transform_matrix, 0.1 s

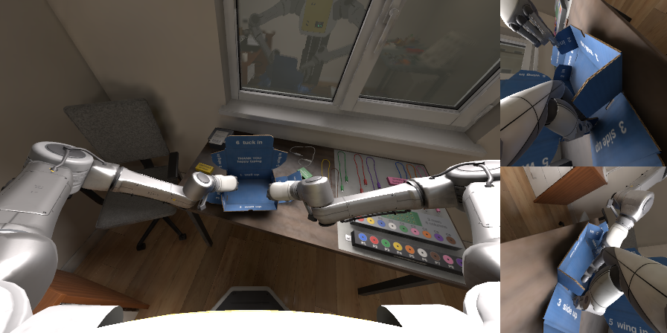R 520 -119 84, 53 -13 -84, 9 99 -10, 18, tips 15 27 134, 16 75 135, 7 47 81, -11 44 72. L 605 104 35, 62 15 -77, -12 99 10, 0, tips 17 -41 134, 18 -54 135, 7 -49 68, -11 -46 60. Base. Head 0 49. Camera 133 0 707, 66 0 -75, 0 -100 0
right matrix: -0.843 0.092 0.530 0.520 0.025 0.991 -0.132 -0.119 -0.537 -0.099 -0.838 0.084; gripper: 0.018; thumb: 0.015 0.027 0.134; index: 0.016 0.075 0.135; middle: 0.007 0.047 0.081; ring: -0.011 0.044 0.072
left matrix: -0.775 -0.117 0.621 0.605 -0.030 0.988 0.149 0.104 -0.631 0.097 -0.769 0.035; gripper: 0.000; thumb: 0.017 -0.041 0.134; index: 0.018 -0.054 0.135; middle: 0.007 -0.049 0.068; ring: -0.011 -0.046 0.060
base: 0.000 0.000 0.000
head: -0.001 0.849

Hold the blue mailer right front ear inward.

right matrix: -0.830 0.097 0.550 0.527 0.024 0.990 -0.138 -0.119 -0.558 -0.101 -0.824 0.070
left matrix: -0.779 -0.117 0.616 0.604 -0.028 0.988 0.151 0.105 -0.626 0.100 -0.773 0.031; thumb: 0.020 -0.069 0.121; index: 0.024 -0.025 0.120; ring: -0.012 -0.046 0.060
head: 0.001 0.849
